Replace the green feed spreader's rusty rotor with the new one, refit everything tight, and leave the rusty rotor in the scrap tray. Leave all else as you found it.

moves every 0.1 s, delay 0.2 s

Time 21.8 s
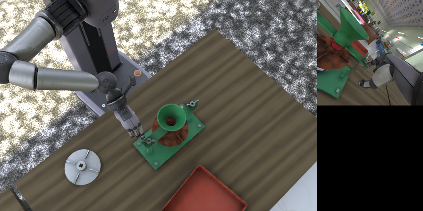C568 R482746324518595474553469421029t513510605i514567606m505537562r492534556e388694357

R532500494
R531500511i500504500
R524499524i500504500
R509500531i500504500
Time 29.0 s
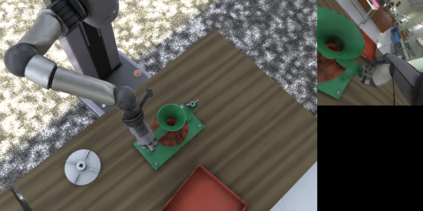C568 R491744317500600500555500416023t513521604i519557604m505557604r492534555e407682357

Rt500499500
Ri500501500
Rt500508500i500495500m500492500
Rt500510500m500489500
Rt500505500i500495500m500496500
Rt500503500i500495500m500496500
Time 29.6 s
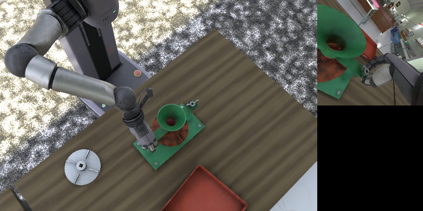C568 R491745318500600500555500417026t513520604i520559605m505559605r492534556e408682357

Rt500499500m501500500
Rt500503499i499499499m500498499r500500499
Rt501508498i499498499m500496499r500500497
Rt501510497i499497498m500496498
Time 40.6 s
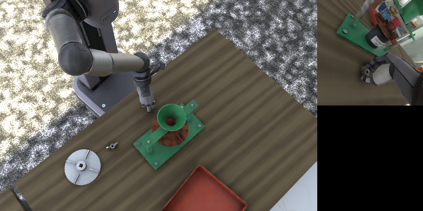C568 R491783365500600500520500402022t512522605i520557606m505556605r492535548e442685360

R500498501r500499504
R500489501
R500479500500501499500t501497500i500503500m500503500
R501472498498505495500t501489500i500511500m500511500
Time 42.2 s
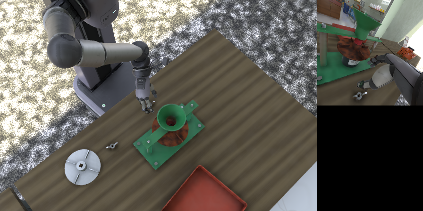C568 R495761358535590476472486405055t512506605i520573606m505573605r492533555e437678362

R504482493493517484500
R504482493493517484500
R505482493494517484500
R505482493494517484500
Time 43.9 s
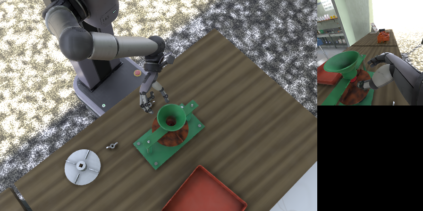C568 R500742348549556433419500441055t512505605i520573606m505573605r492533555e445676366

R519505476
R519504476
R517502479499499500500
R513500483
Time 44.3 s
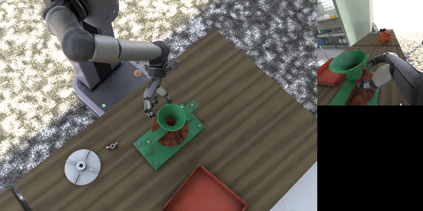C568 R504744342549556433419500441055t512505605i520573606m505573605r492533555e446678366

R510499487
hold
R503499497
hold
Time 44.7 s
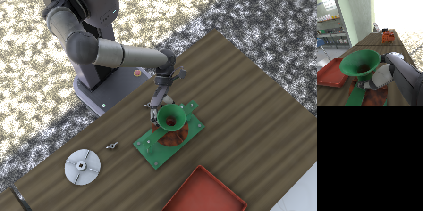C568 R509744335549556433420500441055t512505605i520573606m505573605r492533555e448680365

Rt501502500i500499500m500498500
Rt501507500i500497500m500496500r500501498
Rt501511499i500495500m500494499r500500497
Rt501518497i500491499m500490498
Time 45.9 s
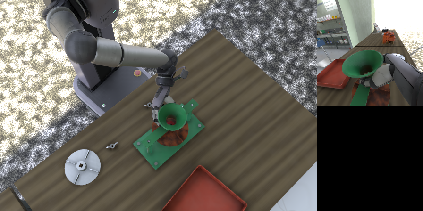C568 R510741334549556433420500440038t512514604i520565605m505566605r492534550e447679366

R460489471500488500500r500501499
R452494465500485500500
R447497462500483500500
R447499462500483500500t503526493r500501499
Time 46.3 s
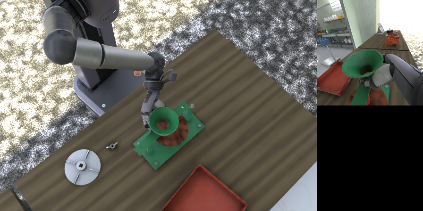C568 R501736327555556439426500433038t512514604i520565605m505565605r492535548e435675363

R448502461500482500500
R451508460500482500500
R456516457500480500500
R464526457500480500500e438554505
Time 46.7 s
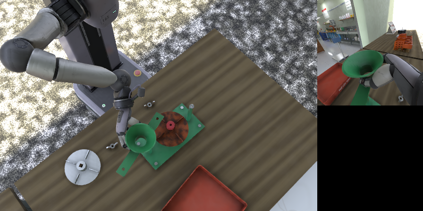C568 R483736313567556452442500419038t512514604i520565605m505565605r492536547e405679359

R474537457499479500500e460551502
R485545460499480500500e482542497
R493550462499481500500
R497550465500483500500
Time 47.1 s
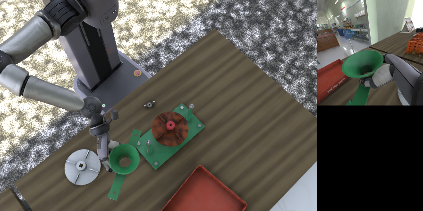C568 R472746298577556469463500407038t512514604i520565605m505565605r492536547e383695360

R500547469500485500500e522518485
R502543473500486500500e524520485
R504540479500489500500e521525487
R504539484501491500500
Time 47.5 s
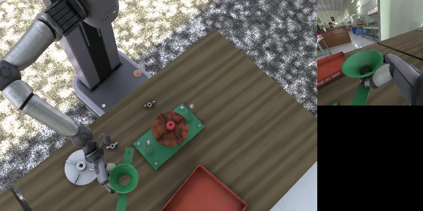C568 R471763287582556485483499402038t512514604i520565605m505565605r492536547e385705357

R502535489
R501529494t504526493
R501519499500499499500
hold
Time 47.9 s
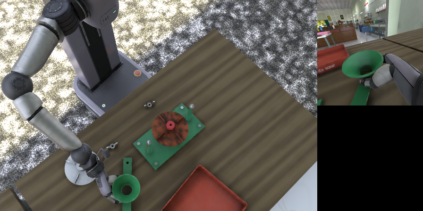C568 R472776281582557494493500400038t512514604i520565605m505565605r492536547e391714353

hold
hold
hold
hold
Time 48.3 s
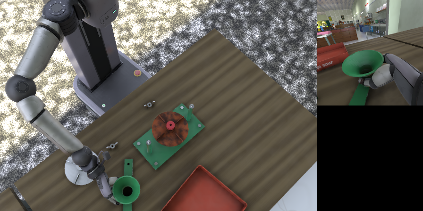C568 R472779281583556494494500400038t514514604i520565605m505565605r492536547e392719353

R501500501t501513498i499494500m500493499
Rt499500500i499500500m500499500
Rt500499500i500501500m500501500
Rt500498500i500503500m500503500
Rt500497500i500504500m500504500
Rt499494500i500505500m500505500r500499502
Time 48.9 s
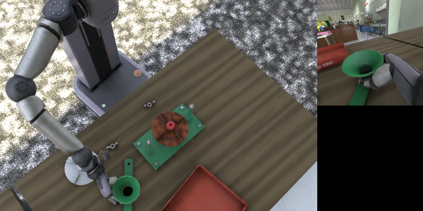C568 R472780281583556494493500400042t514512605i520567606m505567605r492536547e392719353

Rt499496500i500503500m500503500r500498505
Rt499498500i500500499m500501500r500498506
R495498501t499500500i500499500r500499505
R486497502t499501500r500500503
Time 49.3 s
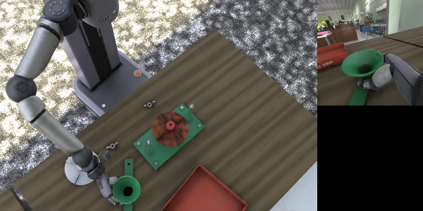C568 R472780281583556494494500400051t514507605i520572606m505571605r492535549e392719353

R471495503r500500502
R457492504501500501500
R458491504
R472493503500500501500r500500501
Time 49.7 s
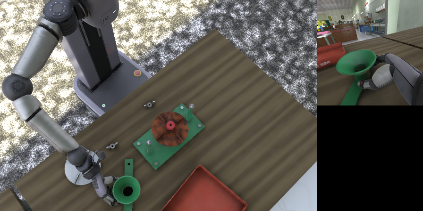C568 R466779281583556494493500400050t513508605i520571606m505571605r492534555e388719354

hold
Re498497500
hold
hold
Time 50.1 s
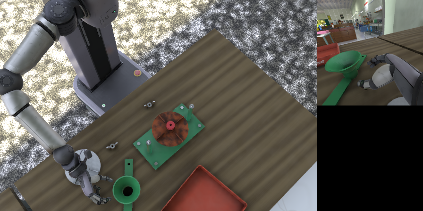C568 R456778282582557494493500400050t513508605i520571606m505571605r492534556e380719359

Re504489495
R501499502e504492496
hold
hold
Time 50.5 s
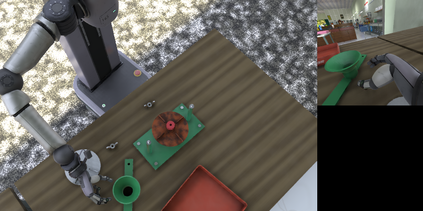C568 R456778282582557495493500400050t513508605i520571606m505571605r492534556e381718358

hold
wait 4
Rm500499500
R499485501501501503500t500505500i500495500m500495500
R497463502501502508500
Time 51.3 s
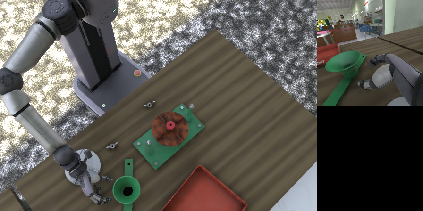C568 R456778282582557495493500400050t513508605i520571606m505571605r492534556e381716358

R497443502502503513500m500495500e566381496
R499432504502504517500t500504500i500495500m500495500e567375505
R494416501501507522500t500504500e565370520
R475388493499512528500t500504500i500497500m500498500
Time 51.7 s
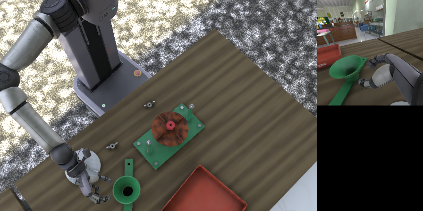C568 R458772283581559498496502400041t513512605i520566606m505566605r492534556e383709357

R472379498497516530500t501513498i500494499m500494499r500500498
R492404517498515527500t501521495i499489498m500490497
R526451535502509523500t499498500i500501500m500501500r500500501
R546479542503505521500r500500501e563463536
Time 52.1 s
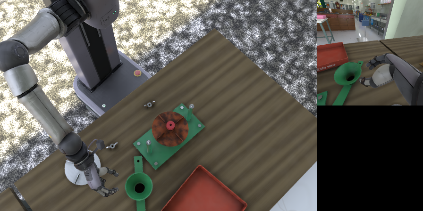C568 R462750285565576498492504400030t513518604i520561605m505561605r492534555e401675363

R553493545504504519500t499488502
R553497548503503518500
R552500549503503517500
R552502548503503516500
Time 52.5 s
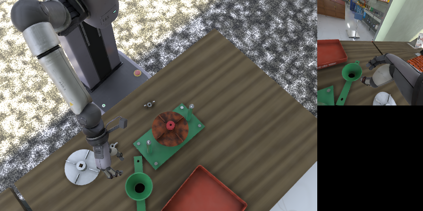C568 R472737298543590494482502402031t512518604i520562605m505562605r492534555e421658377

R552506547503503516500e545503519
R552508547503503516500e543509515
R551513546503503516500
R550517545503503516500
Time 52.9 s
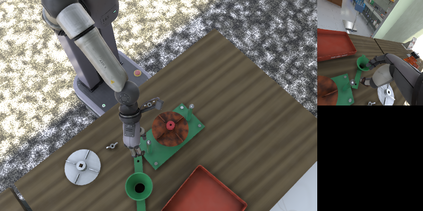C568 R490738314524597496477502403033t512517604i520562605m505562605r492534555e439656386

R543522539503502514500
R533526531502502510500
R520527520502501506500
R509526510
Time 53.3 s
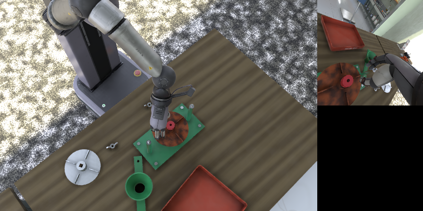C568 R506743329506600499474500403033t512517604i520562605m505562605r492534555e455662390

R503519504
R500510501
hold
hold
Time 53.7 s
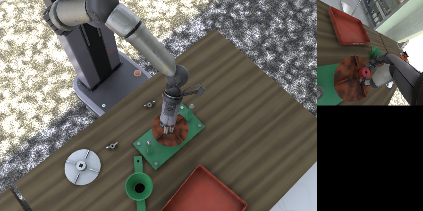C568 R511752334500600500473500404033t512517604i520562605m505562605r492534555e462668391

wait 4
R499499501
hold
hold
hold
Rt500501500
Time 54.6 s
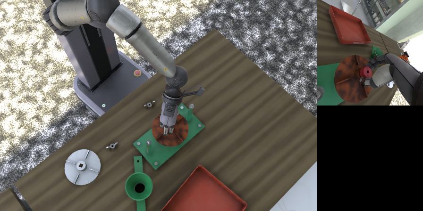C568 R511753334500600500473500404033t512517604i520562605m505562605r492534555e463669391

R499499501t501508499i500497500m500497500
Rt500504500
Rt500504500i500495500m500493500
Rt500498500i500495500m500496500
Rt500498500i500495500m500496500
Rt500503500i500498500m500499500
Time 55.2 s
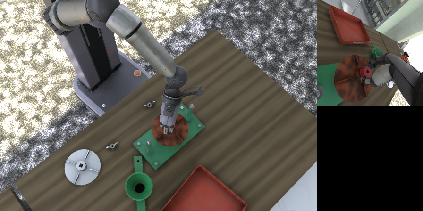C568 R510753334500600500473500404026t513520604i520559605m505559605r492534555e462668391

Rt501513497i499495498m500495498r500500498
Rt501515497i499494498m500494498
R500499501499497500500t501515496i499493498r500500498
R500499501499481500500t501517495i499491497m499492497r500500498e489491497
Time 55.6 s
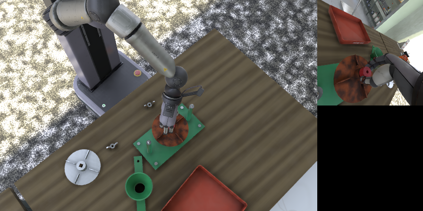C568 R510753334500600500473500404023t513521604i520556605m505556605r492534555e462668391

R500499501500464500500t501520494i499490497m499491496r500500498
R499499501500450500500r500500498
R500499501500445500500t499522492i499489496m500491496r500500498
R500499501500443500500t496525490i499487496m501491496r500500498
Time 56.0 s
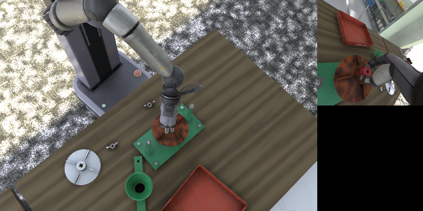C568 R510753334500600500491500400020t515522604i519556605m504554604r492534552e459666391

R502499501500446500500t494528489i499485495m501491496r500500498e454499460
R502498502500461499500t492526489i499484495r500501498
Rr500501498
Rt496524491i498486496m500490496
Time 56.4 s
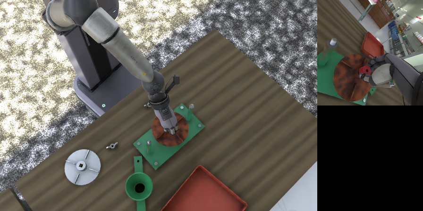C568 R510753333499600500552500415019t520523604i520557605m505553604r492534550e447662383

R501499502499498500500t498518494i498490497m499492497r500501499
Rt500518494i498491497m499491496r500501499
Rt502518494m499490496
R499499500
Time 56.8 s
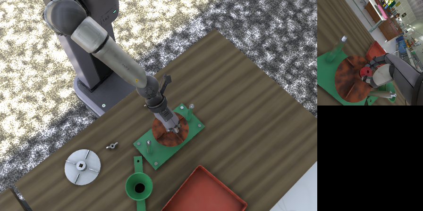C568 R511753334500600500567500426020t510523604i521555605m506556605r492535548e442663378

Rt501510498i499496499m500495498
Rt499500500i500500501m500500501
Rt500499500i500501500m500502500
Rt500498500i500502500m500503500
Rt500498499i500503499m500503499
Rt500498500m500502500
Rm500501500
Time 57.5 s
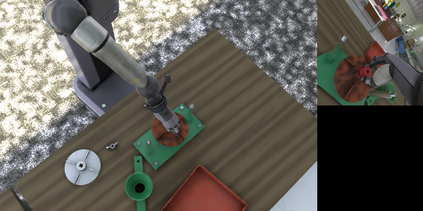C568 R510753334500600499567499426024t510520604i521557605m505558605r492536547e442663378

hold
R502499499500503500500t501491500i500509500m500508500r500499504
R504500494501509500500t502488500i499512500m500512500r500498505
R507500490501515500500t502490500m500510500r500498506
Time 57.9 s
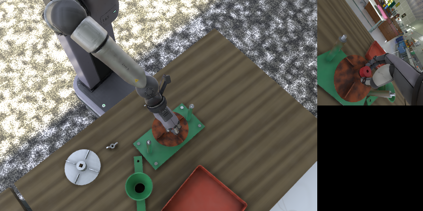C568 R510753334500600499567499426029t510518604i521559605m505560605r492536547e442663378

R508500488500518500500i499505500r500499504
R505499487499516500500r500500503
R499500488r500500502
R497499486500504500500
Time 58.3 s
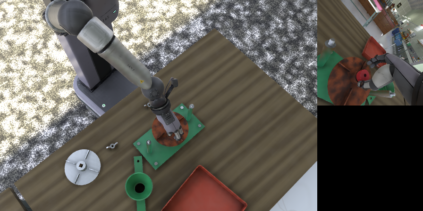C568 R512754330500600500554500416053t512505604i520571605m505571605r492534554e446664379

R499499484t500506500
R505499484t500508500
R512499488t502510500
R516499495
